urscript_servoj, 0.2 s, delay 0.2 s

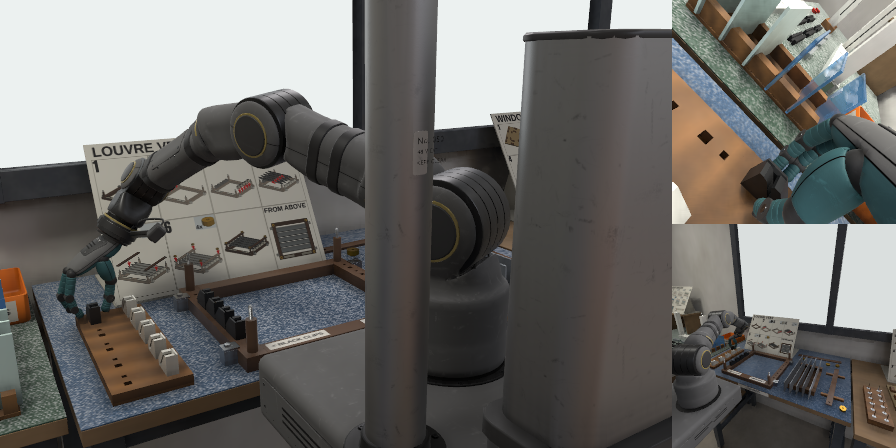R joints -25 64 -7 53 49 59 -92, 550 309 36, 0 0 -100, -1 100 0, 26, tips 13 20 104, 17 59 105, 4 59 105. Torso joints 523. Base. Camera -446 440 421, 83 -49 -26, -51 -86 -1
servoj([-0.4417, 1.1105, -0.1243, 0.9199, 0.8568, 1.0213, -1.6104])
rq_move(171)
set_thumb([0.013, 0.020, 0.104])
set_index([0.017, 0.059, 0.105])
set_middle([0.004, 0.059, 0.105])
set_torso([0.523])
set_base([0.000, 0.000, 0.0000])

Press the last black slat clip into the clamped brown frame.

servoj([-0.4430, 1.1091, -0.1230, 0.9265, 0.8576, 1.0161, -1.6129])
rq_move(200)
set_thumb([0.013, 0.025, 0.104])
set_index([0.017, 0.055, 0.105])
set_middle([0.004, 0.054, 0.105])
set_base([0.000, 0.000, 0.0002])
